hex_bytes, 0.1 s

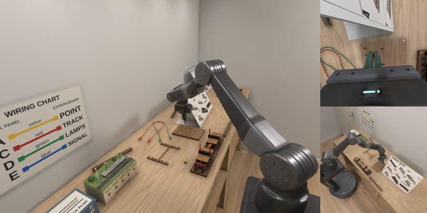R 140 563 1138, 14 96 23, 85 1 -53, 4. Base. Camera 651, -2 38 93, 100 6 0

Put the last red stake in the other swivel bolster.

7A591579C80B8047F1FEE800800800
